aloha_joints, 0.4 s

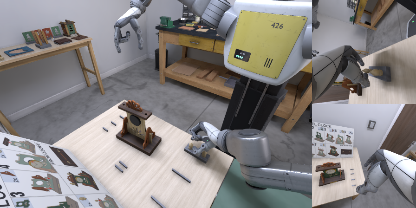R joints 111 107 -99 124 -93 57 -111, 504 -334 326, 9 31 -95, 94 -33 -2, 49, tips 11 6 134, 16 95 136, 7 47 80, -11 44 71. L joints 61 57 -92 109 -45 21 55, 479 26 42, 40 -45 -80, 62 77 -13, 15, tips 16 -29 122, 18 -73 124, 7 -47 80, -11 -43 71. Torso joints 748. Base. Camera 817 249 539, -47 -63 -61, -79 62 -2
[1.072, 0.987, -1.614, 1.898, -0.787, 0.359, 0.965, 0.14, 0.016, -0.029, 0.122, 0.018, -0.073, 0.124, 0.007, -0.047, 0.080, -0.011, -0.043, 0.071, 1.934, 1.860, -1.726, 2.162, -1.628, 0.987, -1.935, 0.47, 0.011, 0.006, 0.134, 0.016, 0.095, 0.136, 0.007, 0.047, 0.080, -0.011, 0.044, 0.071, 0.748, 0.000, 0.000, 0.000]

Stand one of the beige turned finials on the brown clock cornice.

[1.060, 0.954, -1.617, 1.863, -0.787, 0.349, 0.959, 0.15, 0.016, -0.029, 0.122, 0.018, -0.073, 0.124, 0.007, -0.048, 0.079, -0.011, -0.043, 0.072, 1.934, 1.860, -1.726, 2.162, -1.628, 0.987, -1.935, 0.47, 0.011, 0.006, 0.134, 0.016, 0.095, 0.136, 0.007, 0.047, 0.080, -0.011, 0.044, 0.071, 0.748, 0.000, 0.000, 0.000]
